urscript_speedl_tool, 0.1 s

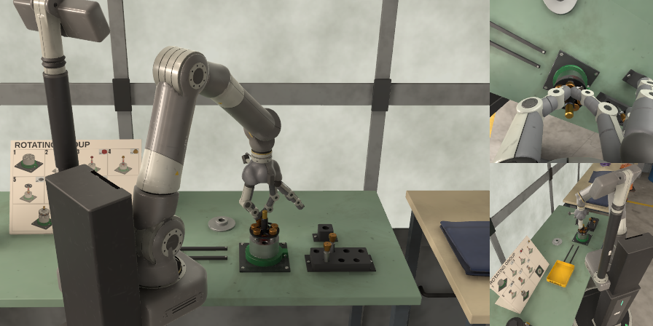R 53 942 1609, 0 100 1, 90 0 44, 0, tips 0 -13 176, 30 118 162, 0 6 177, -30 118 162. Camera 1088, 0 44 90, 100 -1 0

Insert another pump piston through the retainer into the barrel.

speedl(in_tool([0.000, 0.002, 0.051, 0.00, 0.00, 0.00]), a=5)
rq_move(255)
set_thumb([0.000, 0.029, -0.011])
set_index([0.000, -0.031, 0.023])
set_middle([0.000, -0.040, -0.025])
set_ring([0.000, -0.023, 0.018])
